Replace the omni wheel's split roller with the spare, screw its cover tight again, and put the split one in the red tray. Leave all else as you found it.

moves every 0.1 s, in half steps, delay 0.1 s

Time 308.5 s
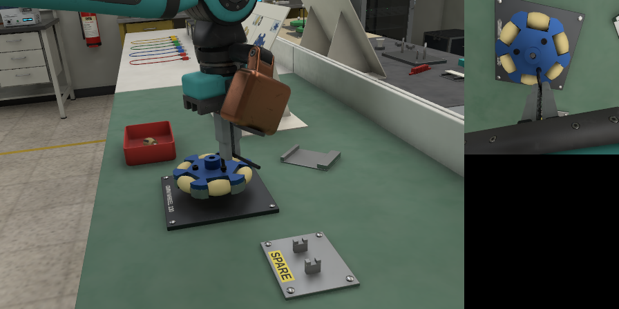C523 R498564394501600501587499549004

R473498500499630502500
R473498505500632502500
R475498508500632502500
R481498512501618502500
R487498509501578502500
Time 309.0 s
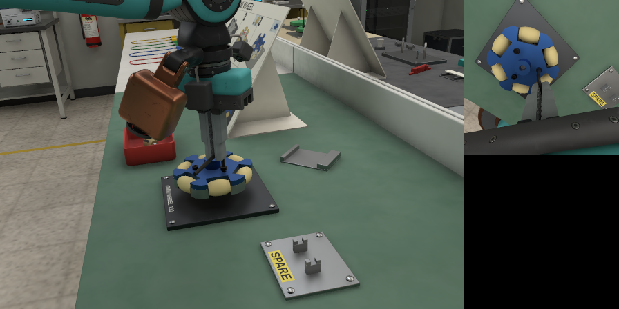C523 R493564394500600499588499453004

R495498504503536503500
hold
hold
hold
R500492497500484497500
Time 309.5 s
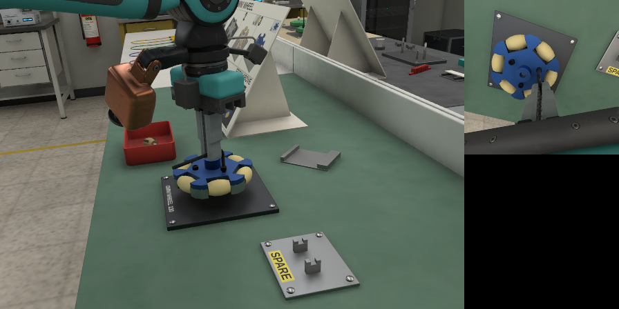C523 R492564395499600500567501426004

R503486494501464499500
R508484491501430499500
R515490489501402499500
R520496490500382497500
R522498495499372498500
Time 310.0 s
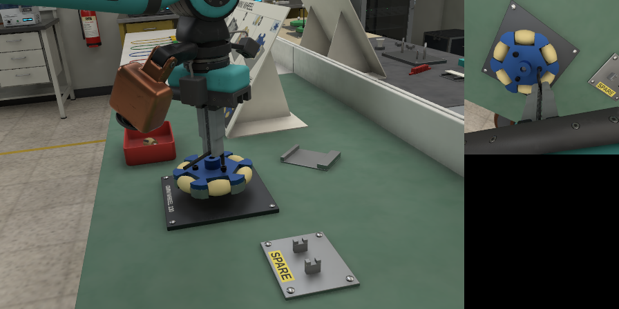C523 R493563394499600501589501454004

R523496500499368498500
R520496504500366498500
R521498508500366500500
R517498512501368498500
R516498516501366498500
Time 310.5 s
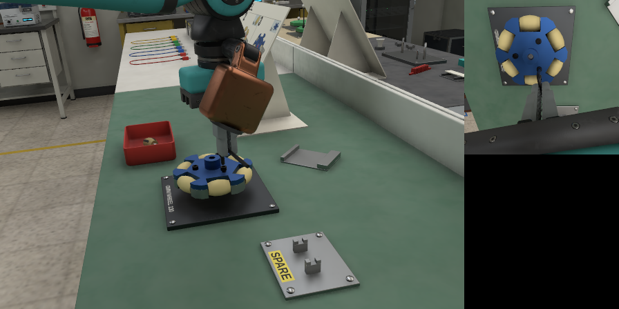C523 R498562394499600500587501550004

R510496519501364499500
R507496522502362499500
R503498525502362499500
R498498525502360500500
R490498524502360500500
